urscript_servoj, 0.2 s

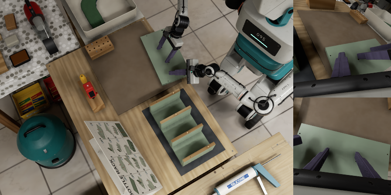R joints 90 87 -107 131 54 -66 -112, 409 -383 41, 41 -11 -90, -25 -97 0, 90. L joints 68 1 -92 88 35 -43 -105, 465 -253 61, 39 -70 -60, -59 -69 43, 0. Torso joints 330. Base. Camera 1050 312 1628, -23 -32 -92, -75 66 -5
servoj([1.5633, 1.5173, -1.8752, 2.2901, 0.9426, -1.1452, -1.9505]) # right
rq_move(76) # right
servoj([1.1843, 0.0161, -1.5992, 1.5436, 0.6083, -0.7448, -1.8336]) # left
rq_move(255) # left
set_torso([0.330])
set_base([0.000, 0.000, 0.0000])

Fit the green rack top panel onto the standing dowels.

servoj([1.5500, 1.5478, -1.8832, 2.2820, 0.9681, -1.0921, -2.0532]) # right
servoj([1.1855, 0.0131, -1.5996, 1.5389, 0.6121, -0.7440, -1.8357]) # left
